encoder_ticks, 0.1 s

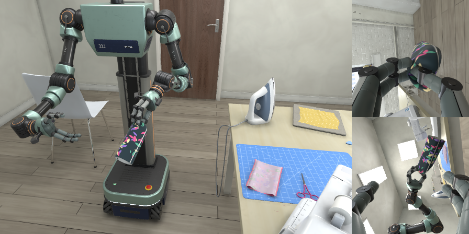R joints 24 6 56 105 -88 93, 562 -59 963, 12 98 17, -22 19 -96, 102, tips 0 -60 146, 12 59 147, -12 59 147. L joints -11 16 128 29 -52 -9, 531 205 987, 84 -32 -44, -42 12 -90, 0, tips 0 7 143, 12 -6 142, -12 -5 142. Torso joints 740. Camera 1298 467 1448, -87 -12 -48, -14 99 0
2323,2111,2681,3245,1046,3109,102,0,-60,146,12,59,147,-12,59,147,1919,2236,3506,2378,1459,1947,0,0,7,143,12,-6,142,-12,-5,142,740

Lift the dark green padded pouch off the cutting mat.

2274,2112,2711,3276,1079,3180,102,0,-60,146,12,60,147,-12,60,147,1948,2150,3480,2475,1424,1769,0,0,-4,137,12,5,136,-12,5,136,740
